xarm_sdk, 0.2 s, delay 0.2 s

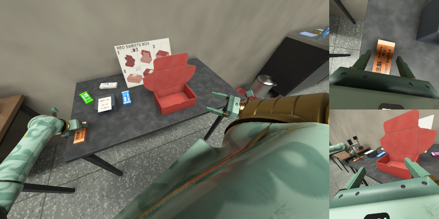R 257 -479 980, 92 38 -7, 38 -93 -2, 110. L 669 126 838, 44 -16 -88, -36 -93 -1, 72. Base. Head -40 51. Camera 116 -49 1391, 48 -40 -78, -64 -76 0
right.set_servo_cartesian([256.8, -479.1, 980.4, -164.7, -85.8, 7.0])
right.set_gripper_position(850)
left.set_servo_cartesian([668.6, 126.2, 838.0, -179.3, -28.2, -21.6])
left.set_gripper_position(556)
base.move(0.0, 0.0, 0.0)
head.move(-40.1, 51.2)

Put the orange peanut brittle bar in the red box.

right.set_servo_cartesian([256.5, -478.8, 980.5, -164.8, -85.8, 7.1])
left.set_servo_cartesian([668.6, 126.2, 821.9, -179.3, -28.2, -21.9])
